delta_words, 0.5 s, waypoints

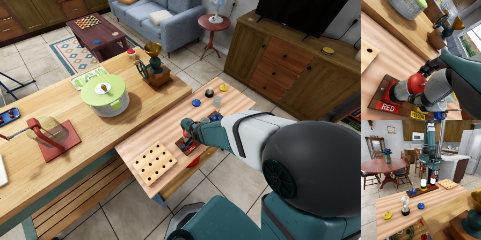R 39 665 355, 9 99 7, -44 -3 90, 49, tips 14 16 124, 24 79 125, 6 80 125. Base. Head 50 57. Camera 805, 0 84 54, 100 0 0

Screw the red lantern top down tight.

R right 4 down 1 tipnear 2 cw 43 tipleft 39 close 15t500501500i500498500m500498500 B500500499
